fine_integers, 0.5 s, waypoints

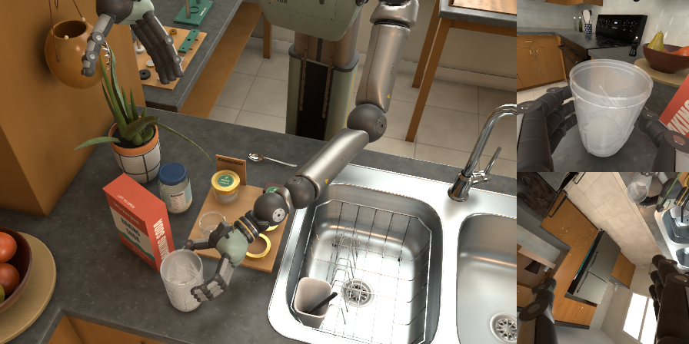R 789 -31 541, 63 47 -62, -78 45 -44, 126, tips 0 -75 145, 23 74 147, 0 74 147, -23 74 147. L 870 78 84, 88 -40 -25, -41 -91 0, 76, tips 0 52 145, 23 -42 146, 0 -42 146, -23 -41 146. Base. Camera 1320 467 1062, -60 -30 -74, -45 89 0
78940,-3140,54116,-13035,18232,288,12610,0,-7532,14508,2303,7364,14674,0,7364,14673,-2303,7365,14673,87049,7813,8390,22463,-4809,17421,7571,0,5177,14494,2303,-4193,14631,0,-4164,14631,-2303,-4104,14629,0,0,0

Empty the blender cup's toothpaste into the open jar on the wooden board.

78955,-3132,54094,-13043,18234,283,12610,0,-7528,14510,2303,7360,14675,0,7360,14675,-2303,7360,14675,86827,7766,9890,22453,-5288,17605,6006,0,2677,14294,2303,-2693,14531,0,-2664,14531,-2303,-2604,14529,5,-12,-2
